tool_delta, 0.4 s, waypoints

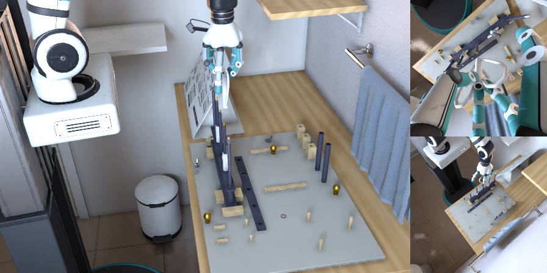R 23 528 1098, 0 100 0, 99 0 12, 11, tips 0 -13 146, 89 -29 145, 8 11 146, -8 11 146, -89 -29 145. Camera 1635, -3 55 83, 100 6 0

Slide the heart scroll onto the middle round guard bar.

R498501500500500500489t500511494i500500500m493492494r508492494l500500500
